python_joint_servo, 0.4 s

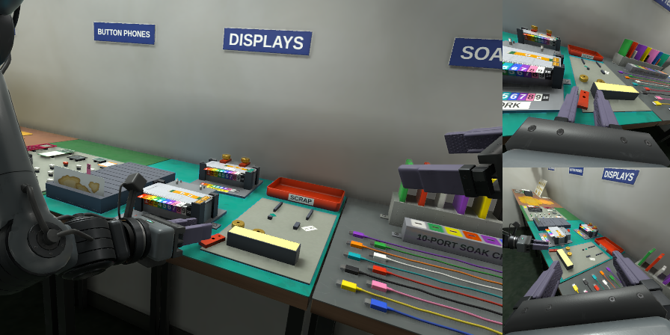R joints -66 48 -25 143 9 7 154, 173 -89 250, 69 68 -26, 72 -58 38, 94. L joints -6 51 -94 87 77 15 -125, 232 257 45, 91 -38 -17, -36 -93 11, 31. Torso joints 593. Base. Camera -270 28 316, 93 26 -25, 29 -95 10
right.servo_j([-1.155, 0.841, -0.428, 2.498, 0.158, 0.114, 2.686])
right.gripper.move(0.094)
left.servo_j([-0.097, 0.889, -1.646, 1.518, 1.347, 0.257, -2.183])
left.gripper.move(0.031)
torso.move(0.593)
base.move(0.000, 0.000, 0.000)

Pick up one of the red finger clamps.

right.servo_j([-1.156, 0.842, -0.428, 2.499, 0.158, 0.114, 2.686])
left.servo_j([-0.175, 0.825, -1.528, 1.407, 1.355, 0.387, -2.243])
